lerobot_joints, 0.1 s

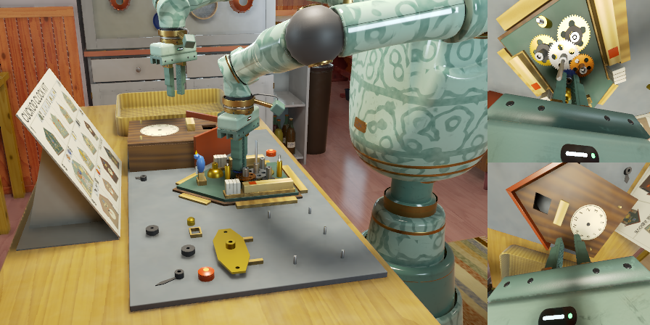R joints 101 40 -104 83 -114 96 -111, 539 -249 175, 0 0 -100, 83 56 0, 21. L joints 89 8 -109 88 109 -83 67, 427 -6 61, 0 -1 -100, 63 78 -1, 11. Torso joints 386. Base. Camera 641 1027 475, -20 -91 -36, -98 21 -1
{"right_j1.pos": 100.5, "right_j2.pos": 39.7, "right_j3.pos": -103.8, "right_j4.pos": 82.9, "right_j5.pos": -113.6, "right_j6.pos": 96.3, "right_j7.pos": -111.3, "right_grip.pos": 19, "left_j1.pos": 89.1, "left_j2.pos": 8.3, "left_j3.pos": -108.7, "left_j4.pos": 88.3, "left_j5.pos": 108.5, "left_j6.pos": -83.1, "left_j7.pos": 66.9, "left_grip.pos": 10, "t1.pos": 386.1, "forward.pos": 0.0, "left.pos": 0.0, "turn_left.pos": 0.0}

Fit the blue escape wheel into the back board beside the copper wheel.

{"right_j1.pos": 100.6, "right_j2.pos": 39.7, "right_j3.pos": -103.8, "right_j4.pos": 82.9, "right_j5.pos": -113.6, "right_j6.pos": 96.4, "right_j7.pos": -111.3, "right_grip.pos": 19, "left_j1.pos": 88.9, "left_j2.pos": 8.1, "left_j3.pos": -108.8, "left_j4.pos": 88.2, "left_j5.pos": 108.3, "left_j6.pos": -82.9, "left_j7.pos": 66.9, "left_grip.pos": 20, "t1.pos": 385.9, "forward.pos": 0.0, "left.pos": 0.1, "turn_left.pos": 0.0}
